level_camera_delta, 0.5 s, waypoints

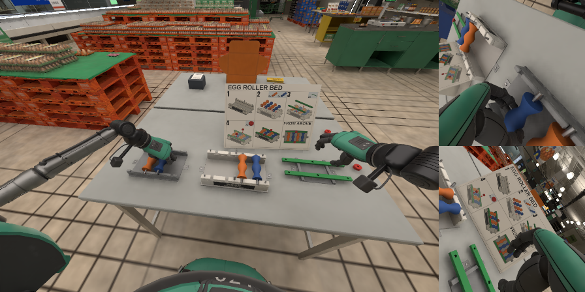R 354 371 317, 13 91 39, -41 -31 86, 46, tips 15 16 125, 23 77 125, 6 77 125, -10 40 66, -21 39 60. L -247 496 399, -21 91 36, -96 -27 12, 32, tips 15 -23 124, 24 -70 125, 7 -70 125, -10 -40 59, -21 -40 53. Base. Camera 540, -1 72 69, 100 1 0

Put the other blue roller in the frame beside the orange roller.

R500500500500500500501t500500500i500500500m500500500l500500500 L563432491498501481485t501480495i499510498m499511497r500499498l500499498 B500500500
